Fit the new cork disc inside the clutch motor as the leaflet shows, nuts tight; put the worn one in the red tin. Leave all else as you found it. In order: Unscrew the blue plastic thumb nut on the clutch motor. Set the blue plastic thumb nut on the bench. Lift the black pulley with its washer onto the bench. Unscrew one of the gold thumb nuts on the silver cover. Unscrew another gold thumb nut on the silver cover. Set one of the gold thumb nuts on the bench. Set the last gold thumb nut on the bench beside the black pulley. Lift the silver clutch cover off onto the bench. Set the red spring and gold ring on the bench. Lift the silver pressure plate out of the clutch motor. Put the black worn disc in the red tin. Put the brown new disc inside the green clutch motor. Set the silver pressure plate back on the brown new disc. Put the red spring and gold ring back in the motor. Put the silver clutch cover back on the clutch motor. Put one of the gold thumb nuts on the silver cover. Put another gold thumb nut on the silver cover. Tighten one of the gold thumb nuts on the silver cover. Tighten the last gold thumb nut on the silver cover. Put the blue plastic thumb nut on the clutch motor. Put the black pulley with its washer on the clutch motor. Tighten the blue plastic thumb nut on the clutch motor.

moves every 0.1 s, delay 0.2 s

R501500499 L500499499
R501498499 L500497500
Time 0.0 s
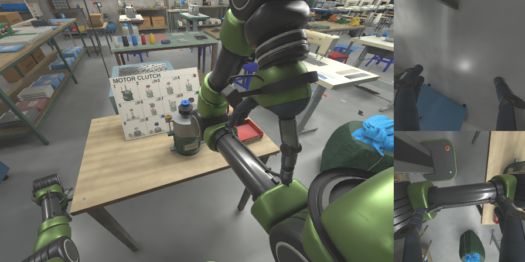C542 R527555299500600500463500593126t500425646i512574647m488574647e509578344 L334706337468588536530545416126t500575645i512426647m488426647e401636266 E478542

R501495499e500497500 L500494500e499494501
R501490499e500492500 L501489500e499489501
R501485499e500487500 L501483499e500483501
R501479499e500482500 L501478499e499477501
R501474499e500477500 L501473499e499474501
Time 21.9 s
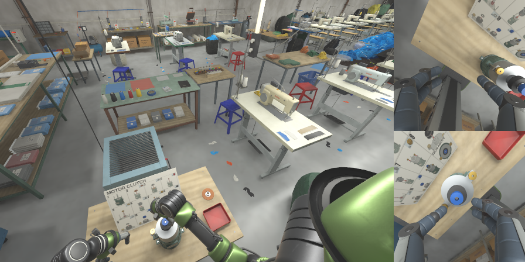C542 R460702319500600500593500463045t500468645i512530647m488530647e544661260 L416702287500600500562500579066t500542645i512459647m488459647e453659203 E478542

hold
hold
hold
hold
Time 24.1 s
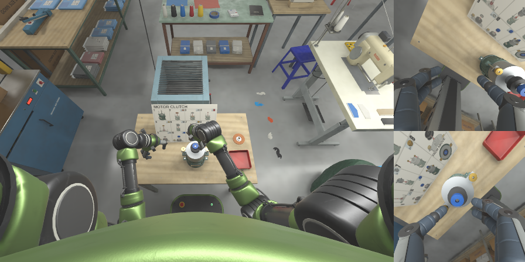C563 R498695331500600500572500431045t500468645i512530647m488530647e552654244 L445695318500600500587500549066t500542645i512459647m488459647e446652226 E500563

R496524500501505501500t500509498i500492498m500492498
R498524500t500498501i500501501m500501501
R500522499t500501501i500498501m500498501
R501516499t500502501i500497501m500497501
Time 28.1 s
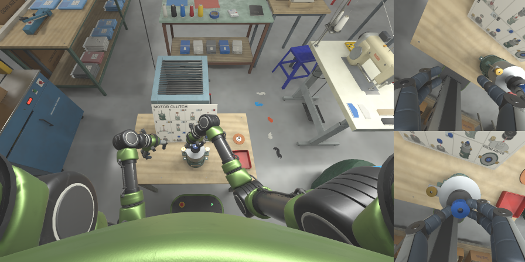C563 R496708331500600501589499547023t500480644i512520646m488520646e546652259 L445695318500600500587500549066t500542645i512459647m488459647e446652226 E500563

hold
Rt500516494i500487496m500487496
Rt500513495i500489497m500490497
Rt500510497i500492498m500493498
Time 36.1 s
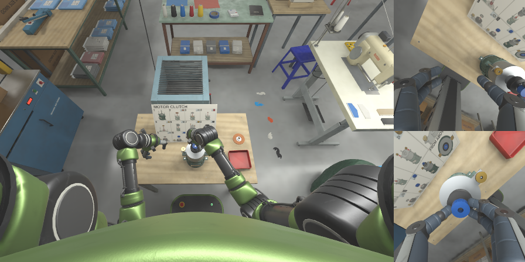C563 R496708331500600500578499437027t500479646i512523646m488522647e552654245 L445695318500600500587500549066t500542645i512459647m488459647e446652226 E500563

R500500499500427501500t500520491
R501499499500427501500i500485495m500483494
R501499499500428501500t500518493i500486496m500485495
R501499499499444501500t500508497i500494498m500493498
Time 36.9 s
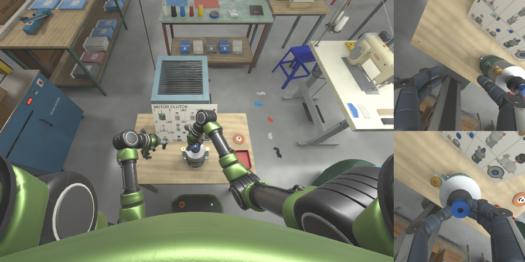C563 R496708331500600500571500570025t500479645i512521646m488521646e544651264 L445695318500600500587500549066t500542645i512459647m488459647e446652225 E500563

R500498499500569500500t500496500i500505500m500505500
R500498499500572501500t500495500i500503500m500503500
R500499499501572501500t500497500
R500499500501571501500
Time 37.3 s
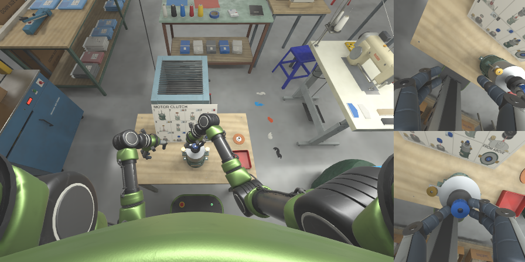C563 R496707331501600500596499527033t500475645i512525646m488525646e547652257 L445695318500600500587500549066t500542645i512459647m488459647e446652225 E500563

R500500500501570500500
R499500500501555501500t500504500i500496500m500495500
R499500500502533501500
Ri500496500
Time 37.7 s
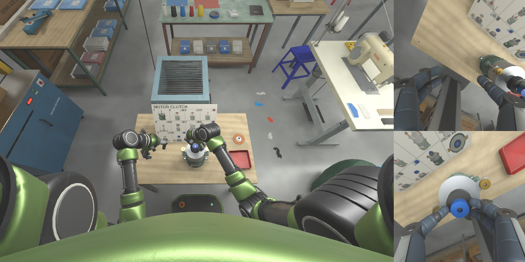C563 R496707331501600499585499448037t500472645i512527646m488526646e551654246 L445695318500600500587500549066t500542645i512459647m488459647e446652226 E500563

R500500499501503500500t500504500i500496500m500495500
R500500498500487500500t500504501i500501500m500501500
R500500498500465500500m500501500
R500500499500446500500t500499500i500499500m500499500
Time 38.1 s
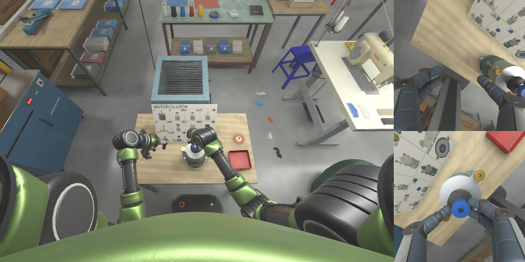C563 R496708332500600500567500426029t500476645i512523646m488523647e552654244 L445695318500600500587500549066t500542645i512459647m488459647e446652226 E500563

R500500499500434500500t500507497i500493498m500492498
R500499498500429500500t500516494i500487497m500486496
R500499498500427501500t500519493i500487496m500486495
R500498498500427501500t500519492i500488496m500486495
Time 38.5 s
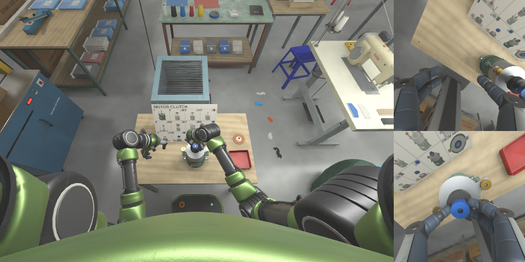C563 R496708331501600500594499466027t500477645i512522646m488521647e551653248 L445695318500600500587500549066t500542645i512459647m488459647e446652226 E500563

R501498499500427501500t500520492i500487496m500485495
R501498499499440501500
R501498499499462501500
R500498499499483500500
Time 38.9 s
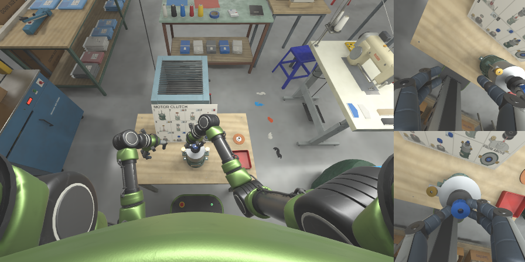C563 R496708331501600501589499547024t500479645i512520646m488520646e546652259 L445695318500600500587500549066t500542645i512459647m488459647e446652225 E500563

hold
hold
hold
hold
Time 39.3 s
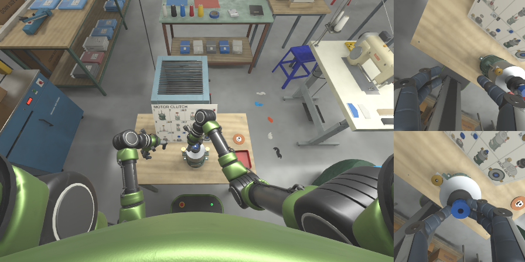C563 R496708330500600500568500573024t500479645i512520646m488520646e543651264 L445695318500600500587500549066t500542645i512459647m488459647e446652225 E500563

hold
R501498500
R501497500
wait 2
Rt500510497i500493498m500492498
R501497499500505500500t500501500i500499500m500499500
R501497500500524500500t500499500i500502500m500501500
R500497500500546500500t500498500i500503500m500503500
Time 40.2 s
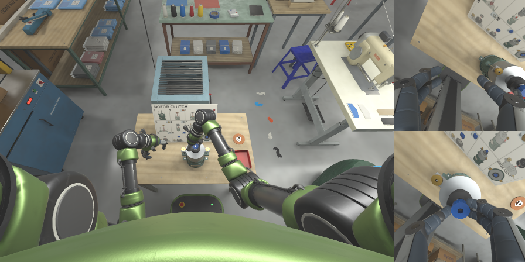C563 R496708331500600500569500573025t500478645i512520646m488521646e543651265 L445695318500600500587500549066t500542645i512459647m488459647e446652225 E500563

R500497499500562500500t500497500i500504500m500504500
R500498498500569501500
R501499498501571501500
R501500499501572501500t500498500i500502500m500502500
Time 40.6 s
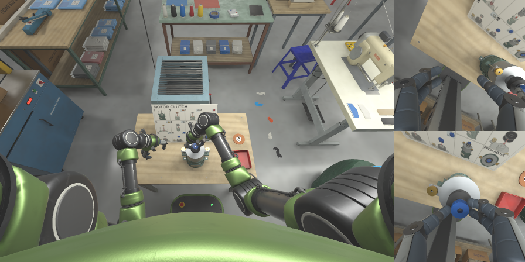C563 R496707331501600500595499531032t500475645i512523646m488524647e546652259 L445695318500600500587500549066t500542645i512459647m488459647e446652225 E500563

R500500499501571501500t500498500i500502500
R499500500501568501500t500503500i500497501m500496500
R499500500501549501500t500505500m500494500
Rt500505500i500495500
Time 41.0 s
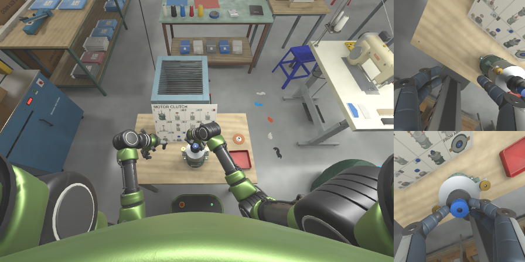C563 R496707331501600499587499451036t500473645i512526646m488526647e551654248 L445695318500600500587500549066t500542645i512459647m488459647e446652226 E500563

R499500499t500505500i500494500m500494500
R500500498501499500500t500505500i500494500m500499500
R500500498500481500500t500506498i500494498m500493498
R500500498500460500500t500514494i500488495m500487495
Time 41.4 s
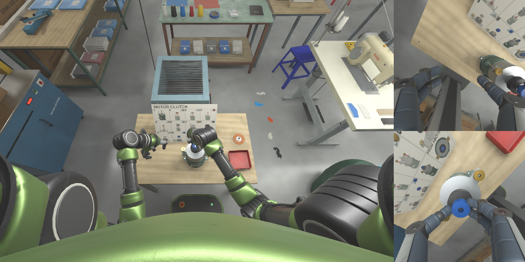C563 R496707332500600500567500426027t500478646i512521647m488522648e552654245 L445695318500600500587500549066t500542645i512459647m488459647e446652226 E500563

R500501498500441500500t500517493i500487495m500485495
R500500498500432500500t500515494i500490496m500489496
R500499498500428500500t500516494i500490496m500488496
R500499498500427501500t500518493i500488496m500486495
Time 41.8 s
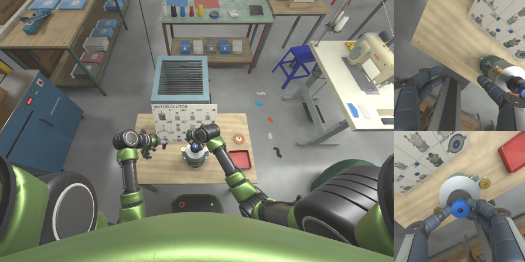C563 R496707331501600500593499462024t500479645i512519646m488520646e551654247 L445695318500600500587500549066t500542645i512459647m488459647e446652226 E500563

R501499498500427501500t500515494i500489496m500488496
R501499498500428501500t500512496i500492497m500490497
R501499499499446501500t500505499i500496499m500496499
R501499499499471500500t500499500i500501500m500501500
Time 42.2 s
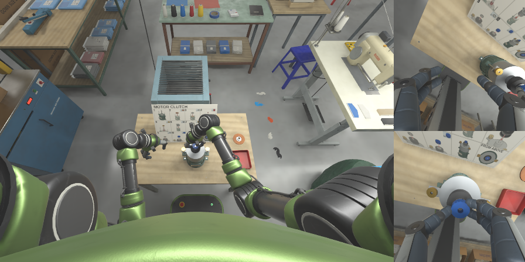C563 R496707331501600501590499543024t500479645i512520646m488520646e547652257 L445695318500600500587500549066t500542645i512459647m488459647e446652225 E500563

R500499499499508500500t500498500i500502500m500502500
R500498499500539500500t500497500i500503500m500503500
R500498499500560500500t500497500i500504500m500504500
R501498499500569500500t500497500i500505500m500504500
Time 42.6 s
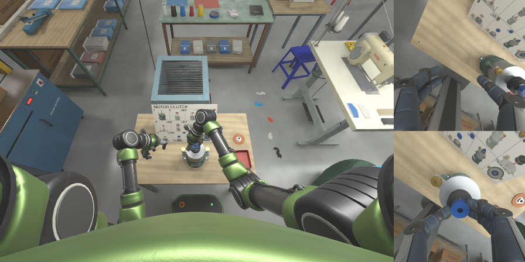C563 R496707331500600500576500565028t500476645i512521646m488522647e544651264 L445695318500600500587500549066t500542645i512459647m488459647e446652225 E500563

R501498499501572500500t500497500
R500499500501572501500
R500499500501571501500
R499499500501569501500t500501500i500499500m500498500
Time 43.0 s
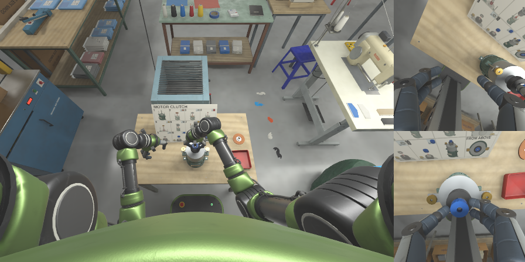C563 R496707331501600499600499494036t500473645i512526646m488527647e548653253 L445695318500600500587500549066t500542645i512459647m488459647e446652226 E500563

R499500500502553501500t500504500i500496500m500495500
R498500500502531501500m500495500
R499500499t500504500i500496500m500495500
R500500499500502500500t500504500i500496500m500495500
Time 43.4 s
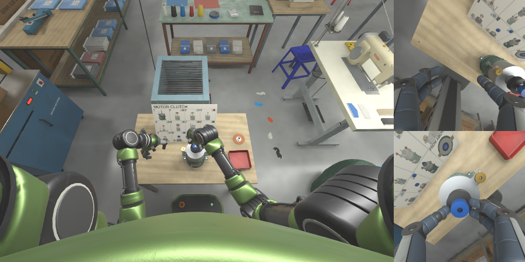C563 R496707331501600499571499429033t500475645i512525646m488524647e552654245 L445695318500600500587500549066t500542645i512459647m488459647e446652226 E500563

R501500498500484500500t500504500i500496500m500499499
R500500498500463500500t500501500i500499500m500498499
R500500498500444500500t500508497i500494498m500492497
R500500498500434500500t500517493i500489496m500487496
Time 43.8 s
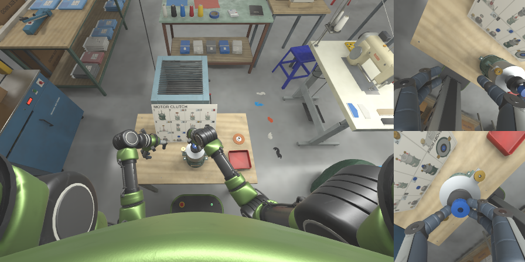C563 R496707331500600500573500431027t500477646i512521647m488522647e552654245 L445695318500600500587500549066t500542645i512459647m488459647e446652226 E500563

R500500499500429501500t500521491i500485495m500484495
R500499499500427501500
R501499498500427501500m500484495
R501499498500427501500
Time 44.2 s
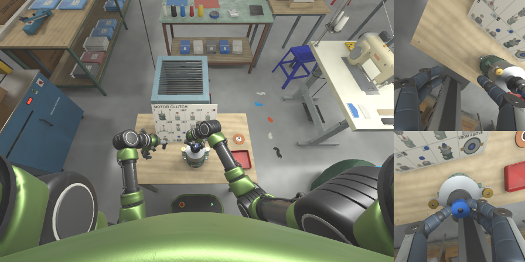C563 R496707331501600500600499498024t500479644i512520646m488520646e550653250 L445695318500600500587500549066t500542645i512459647m488459647e446652226 E500563

R501498499499441500500
R501498499499464500500
hold
Rt500516494i500489496m500486496
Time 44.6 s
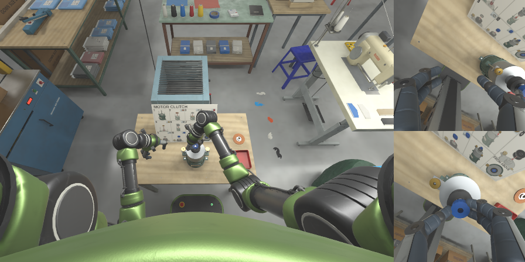C563 R496707331500600501574500568024t500479644i512520646m488520646e544651262 L445695318500600500587500549066t500542645i512459647m488459647e446652225 E500563

R501499499500499500500t500513496i500491497m500489497
hold
hold
Rt500510497i500494498m500492498
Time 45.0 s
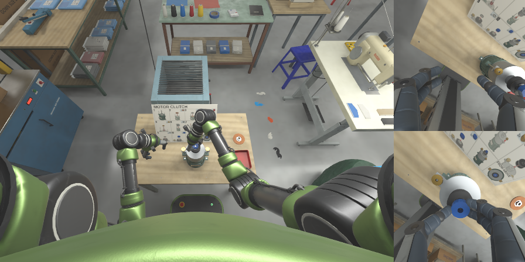C563 R496707331500600500568500573024t500479645i512520646m488520646e543651264 L445695318500600500587500549066t500542645i512459647m488459647e446652225 E500563

R500499499500505500500t500503499i500498499m500498499
R500499500500524500500t500499500i500501500m500501500
R500499500500546500500t500498500i500502500m500502500
R501498500500563500500t500497500i500504500m500503500
R501498498500570501500t500497500i500504500m500503500
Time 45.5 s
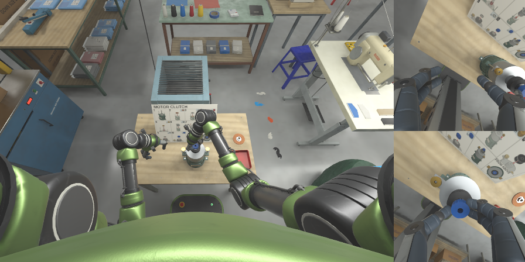C563 R496707331501600500577499563027t500477645i512521646m488522646e544651264 L445695318500600500587500549066t500542645i512459647m488459647e446652225 E500563

R500498498501572501500
R500499499501572501500
R500500500501571501500t500499500i500501500m500501500
R500500500501567501500t500502501i500498501m500497500
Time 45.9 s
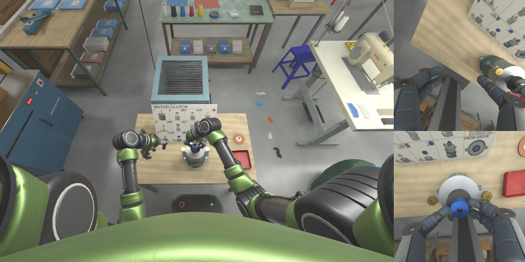C563 R496707331501600499599499490034t500474645i512524646m488525647e548653253 L445695318500600500587500549066t500542645i512459647m488459647e446652226 E500563

R499500500501549501500t500504501i500496501m500495500
hold
R499500499t500506500i500495500m500495500
R500500499501499500500t500506500i500494500m500499500
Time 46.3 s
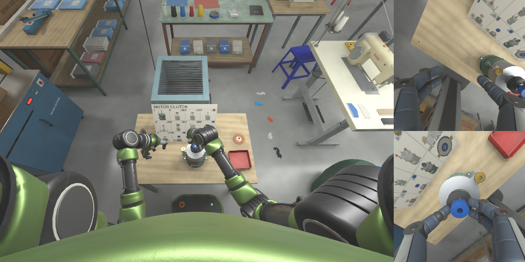C563 R496707331500600499570499428029t500476646i512523647m488522647e552654245 L445695318500600500587500549066t500542645i512459647m488459647e446652226 E500563

R500500498501480500500t500504499i500497499m500497499
R500500498500459500500t500511496i500491497m500490497
R500500498500442500500t500516493i500487495m500487496
R500500498500432500500t500517493
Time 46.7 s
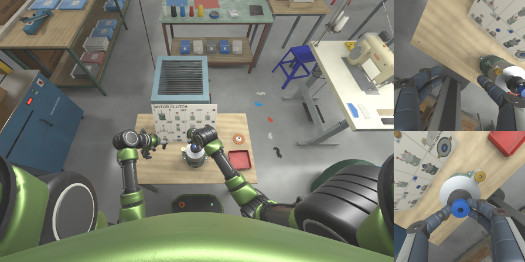C563 R496707331500600500574500433026t500478646i512521647m488522647e552654245 L445695318500600500587500549066t500542645i512459647m488459647e446652226 E500563

R500500498500428501500
R500499498500427501500t500518492i500487495m500486495
R501499498500427501500t500520492i500485495m500485495
R501499498500429500500t500518493i500487496m500486496
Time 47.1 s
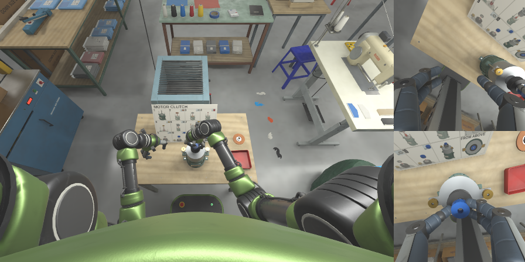C563 R496707331501600500600499502024t500479645i512519646m488521646e549653251 L445695318500600500587500549066t500542645i512459647m488459647e446652226 E500563

R501499499499446500500t500508498i500495499m500494499
R501499499499471500500t500499500i500501500m500501500
R501499499499507500500t500498500i500502500m500502500
R500498500500538500500t500497500i500503500m500503500
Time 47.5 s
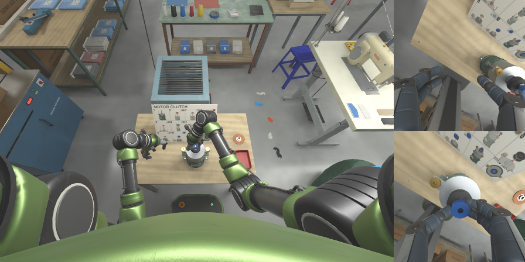C563 R496707331500600501573499569025t500479645i512520647m488521647e544651263 L445695318500600500587500549066t500542645i512459647m488459647e446652225 E500563

R500498500500560500500t500497500i500504500m500504500
R500498499500569501500t500495500i500505500m500504500
R500498499500572501500
R500498499501572501500
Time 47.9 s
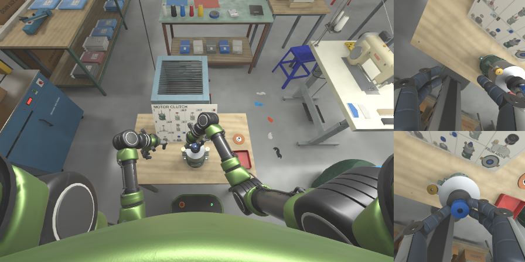C563 R496707331501600500594499535032t500475645i512524647m488525647e546652259 L445695318500600500587500549066t500542645i512459647m488459647e446652225 E500563

R500499500501571501500
R500500500501569501500t500502500i500498500m500498500
R499500500502553501500t500505500i500495500m500495500
R499500499502531501500i500495500m500495500
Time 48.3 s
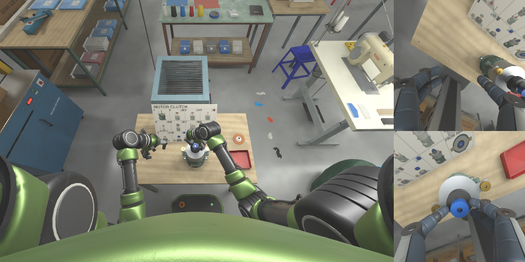C563 R496707331501600499589499455038t500472645i512526647m488527647e550653248 L445695318500600500587500549066t500542645i512459647m488459647e446652226 E500563

R499500499t500505500i500495500m500495500
R500500499500502500500t500505500i500495500m500495500
R500500499500485500500t500505500i500499500m500500499
R500500498500463500500t500502499i500498499m500498499
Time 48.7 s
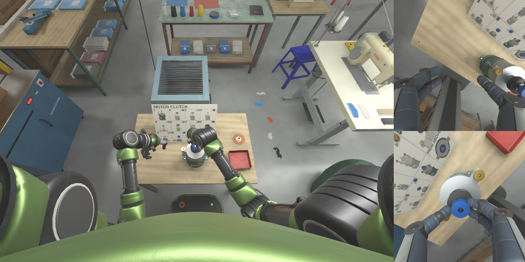C563 R496707331500600500567500426028t500477645i512522647m488523647e552654244 L445695318500600500587500549066t500542645i512459647m488459647e446652226 E500563

R500500498500444500500t500510496i500491497m500491497
R500500498500433500500t500517493i500485495m500485496
R500500498500429500500t500521491i500484494m500484495
R500499498500427501500
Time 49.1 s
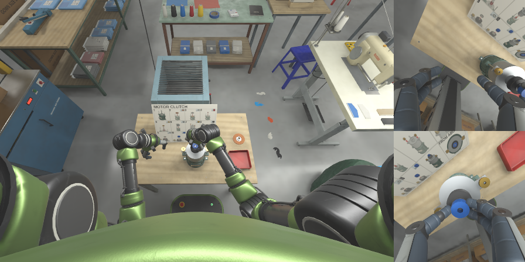C563 R496707331501600500591499459025t500479645i512520646m488521646e551654246 L445695318500600500587500549066t500542645i512459647m488459647e446652226 E500563

R500499498500427501500m500484495
R501499498500427501500
R501499499499442501500
R501499499499464500500
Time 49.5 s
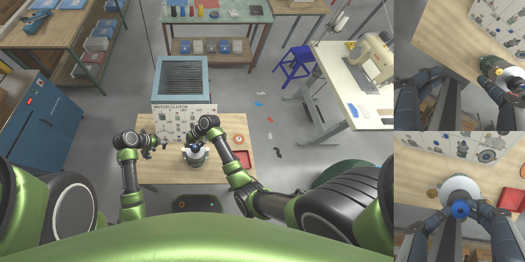C563 R496707331501600501592499539023t500480644i512519646m488521646e547653256 L445695318500600500587500549066t500542645i512459647m488459647e446652225 E500563

hold
hold
hold
hold
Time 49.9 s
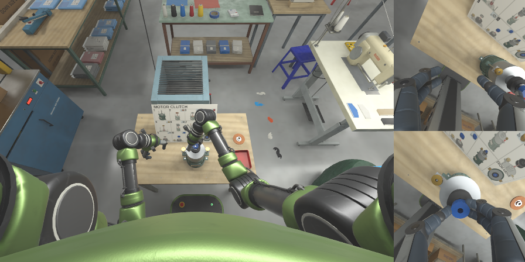C563 R496707330500600500568500573023t500480645i512519646m488521646e543651264 L445695318500600500587500549066t500542645i512459647m488459647e446652225 E500563

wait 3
R501500499
hold
hold
Rt500514495i500489497m500489497
R501500499500505501500t500504499i500497499m500497499
R501500499500524501500t500499500i500501500m500501500
R501499499500546500500t500498500i500502500m500502500
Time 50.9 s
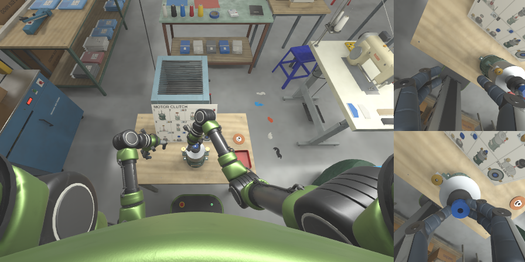C563 R496707331500600500568499573024t500479645i512519646m488521646e543651265 L445695318500600500587500549066t500542645i512459647m488459647e446652226 E500563

R501499499500563500500t500497500i500503500m500503500
R500498499500570501500t500497500i500504500m500504500
R500498499501572501500t500497500i500504500
R500498500501572501500
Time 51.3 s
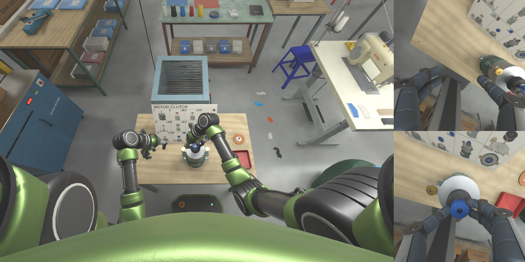C563 R496707331501600500595499531030t500476645i512522646m488523646e546652258 L445695318500600500587500549066t500542645i512459647m488459647e446652225 E500563

R500499500501571501500i500501500
R499499500501567501500t500502500i500497500m500497500
R499500500501549501500t500504500i500496500m500495500
Ri500496500
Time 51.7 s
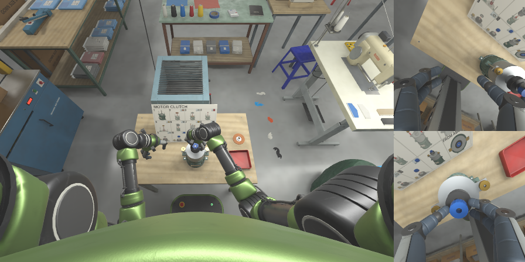C563 R496707331501600499587499451035t500473645i512525646m488526646e551654248 L445695318500600500587500549066t500542645i512459647m488459647e446652226 E500563

Rt500499500i500496500m500495500
R500500499501499500500i500496500m500495500
R500500498501480500500t500500501i500501500m500499500
R500500498500459500500t500508498i500495498m500495498
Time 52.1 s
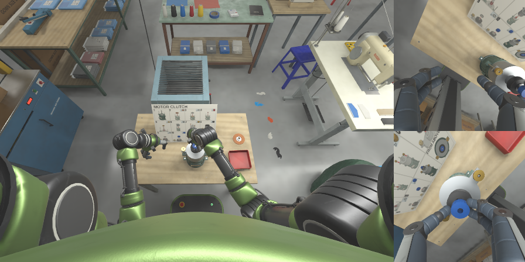C563 R496707331500600500567500426029t500475645i512521646m488522647e552654244 L445695318500600500587500549066t500542645i512459647m488459647e446652226 E500563

R500500499500442500500t500517495i500489496m500489496
R499500499500432500500t500522491i500485494m500485494
R500499499500429501500i500486495m500487495
R500499498500427501500i500485495m500486495
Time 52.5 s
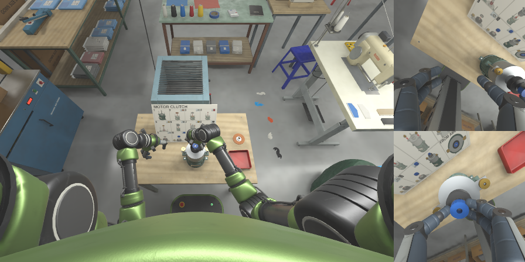C563 R496708331501600500592499462025t500477645i512519646m488519646e551654247 L445695318500600500587500549066t500542645i512459647m488459647e446652226 E500563

R501499498499427501500t500519493i500484495
R501499499499428501500t500516494i500486496m500488496
R500498499499446501500t500507498i500494499m500495499
R500498499499471500500t500499500i500501500m500501500
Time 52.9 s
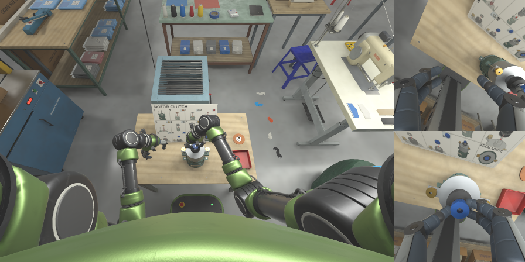C563 R496708331501600501591499542024t500478644i512519646m488519645e547652257 L445695318500600500587500549066t500542645i512459647m488459647e446652226 E500563

R500498499499507500500t500498500i500502500m500502500
R500498499500538500500t500497500i500503500m500503500
R500498499500559500500i500503500
R501498498500569500500m500502500
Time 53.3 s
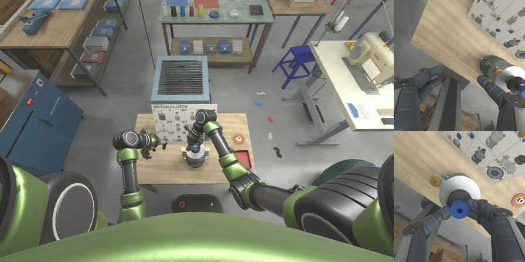C563 R496707331500600500576500565029t500476645i512521646m488521646e544651263 L445695318500600500587500549066t500542645i512459647m488459647e446652225 E500563

R501498499500572501500
R500499499500572501500i500502500m500502500
R500500500501571501500t500499500i500502500m500503500
R500500500501569501500t500500501i500499501m500499501
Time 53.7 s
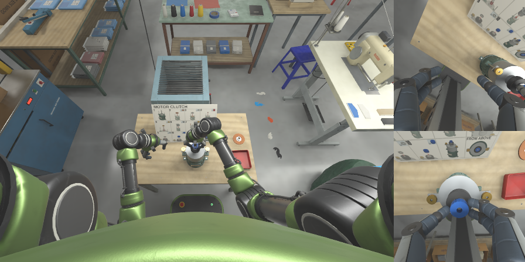C563 R496707331501600499600499494032t500474645i512524646m488523646e548653253 L445695318500600500587500549066t500542645i512459647m488459647e446652226 E500563

R499500500502553501500t500503501i500496501m500496501
R499500500502531501500i500495500m500496500
R499500499t500505500i500494500m500494500
R500500499500502500500t500505500i500494500m500498500
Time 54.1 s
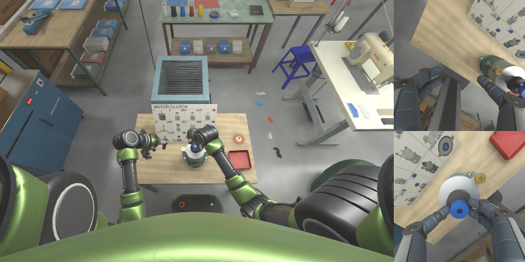C563 R496707331500600500571500430031t500475646i512523647m488523647e552654245 L445695318500600500587500549066t500542645i512459647m488459647e446652226 E500563

R500500498500485500500t500502499i500498499m500498499
R500500498500463500500t500510496i500492497m500492497
R500500498500444500500t500517493i500486495m500486495
R500500498500433500500t500522491i500483494m500484495
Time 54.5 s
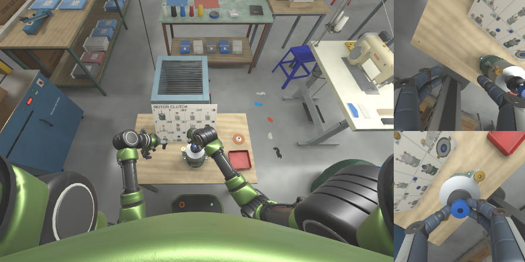C563 R496707331500600500573500431027t500477646i512521647m488521647e552654244 L445695318500600500587500549066t500542645i512459647m488459647e446652226 E500563

R500499498500429500500i500484494m500486495
R500499498500427501500m500486495
R501499498499427501500
R501499499499427501500t500514495i500488496m500491497
